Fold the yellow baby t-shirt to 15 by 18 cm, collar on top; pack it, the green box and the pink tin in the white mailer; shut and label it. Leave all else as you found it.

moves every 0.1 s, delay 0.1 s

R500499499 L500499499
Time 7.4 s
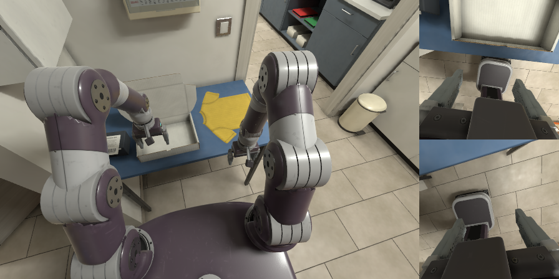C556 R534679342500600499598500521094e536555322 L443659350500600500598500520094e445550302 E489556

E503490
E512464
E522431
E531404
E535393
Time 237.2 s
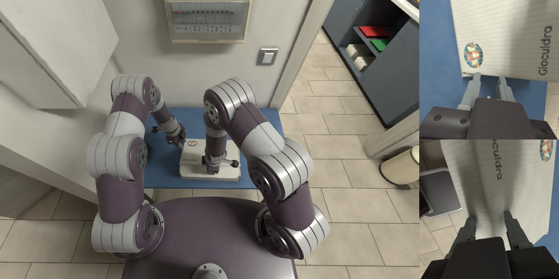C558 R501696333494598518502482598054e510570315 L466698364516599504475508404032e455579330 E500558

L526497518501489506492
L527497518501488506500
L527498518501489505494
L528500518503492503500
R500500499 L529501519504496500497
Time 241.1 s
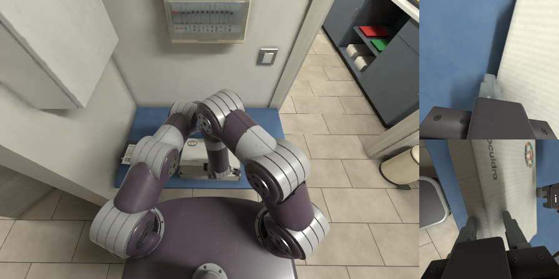C558 R501699334487589543502457590047e505579314 L502717385508597521498521402000e482605334 E500558

R500503503507500501496e493512504 Le500501499
R500503503507500501497
R500503502506499501497
R500502502506499501500
R500502502506499501500
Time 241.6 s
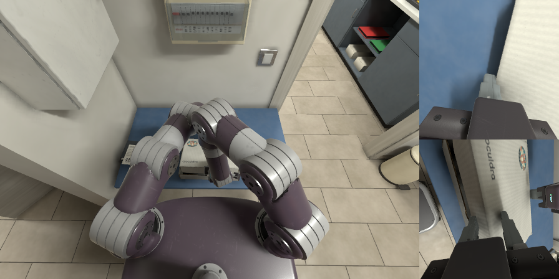C558 R501702335485584553502447585042e502585314 L502718385508597521498521402000e482606334 E500558

R500502502504500501497
R500501502503500500500
R500501502502500500490
hold
R500500501500500500506
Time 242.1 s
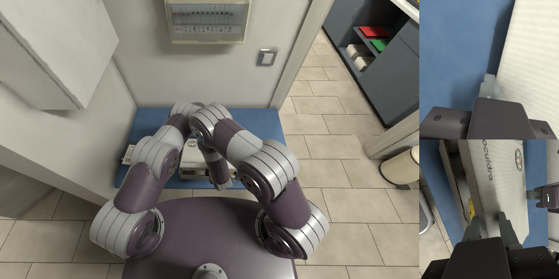C558 R501702336484581556502443582034e501588314 L502718385508597521498521402000e482606334 E500558

hold
hold
hold
R499502500501499500500
R499504500502499500500
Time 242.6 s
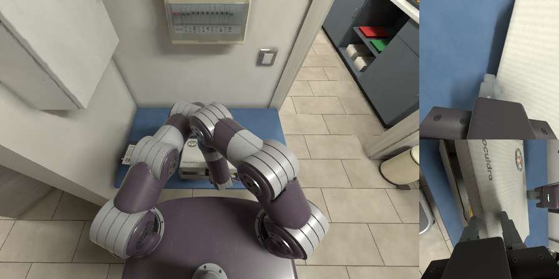C558 R501703336484581556501443582041e501588314 L502718385508597521498521402000e482606334 E500558

R500505500503499500500
R500506500502499500497
R500507499501500500509
R500506499500500500490
R500505499498500500500
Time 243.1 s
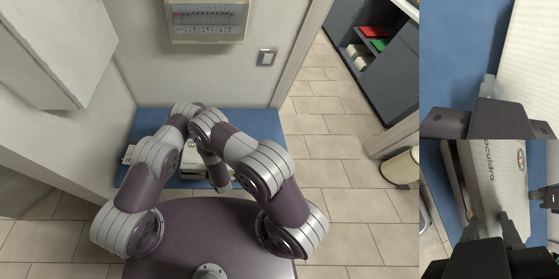C558 R501706335483580558501441581042e500592314 L502718385508597521498521402000e482606334 E500558

R499504499496500500500
R499504498493501499509
R499503498490501499515
R499502497489501498500
R500501495489501498505
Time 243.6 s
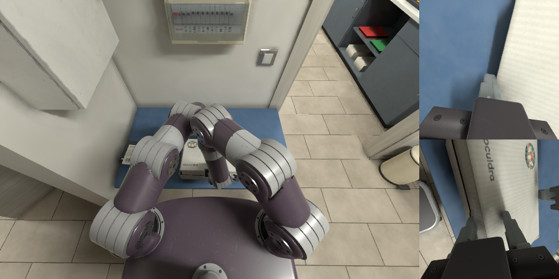C558 R501708334486587546501453588050e502589316 L502718385508597521498521402000e482606333 E500558

R501501494489501498500
R500501495490501498500
R500502495492501498500
R500502497494501499500
R500503497495500499500
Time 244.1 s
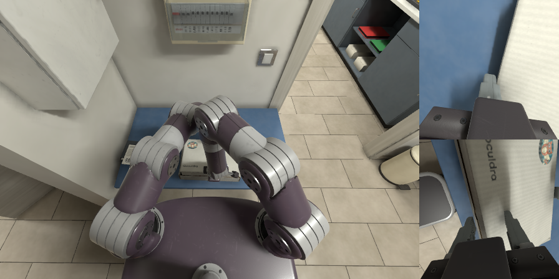C558 R501709332490594533501467594055e503585317 L502718384508598521498521402000e482606333 E500558

R500505497497500499504
R500506498498500500500
R500506498
R500506499
R500505499
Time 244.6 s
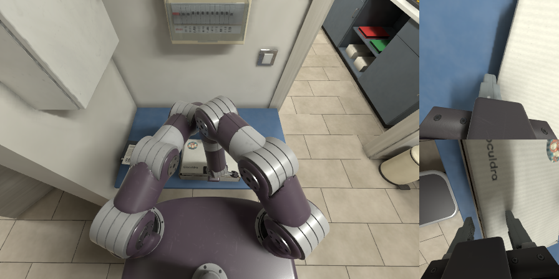C558 R501712331491595529501471596059e504587318 L502718385508597521498521402000e482606334 E500558

R500504499
R500504499
hold
hold
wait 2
R500502500
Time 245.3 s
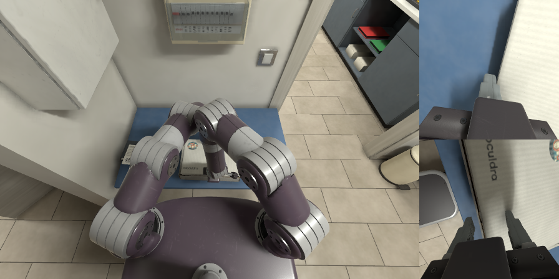C558 R501713331491595529501471596059e503589318 L502718385508597521498521402000e482606334 E500558

R500503500
R500503500
R500503500
R500503499
R500503499
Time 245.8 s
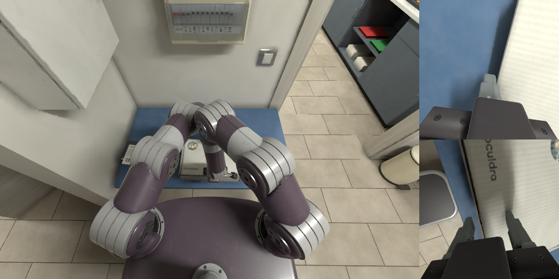C558 R501715331491595529501471596059e503591319 L502718385508597521498521402000e482606334 E500558

R500504499
hold
R500501499
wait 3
R500501499
R500502499
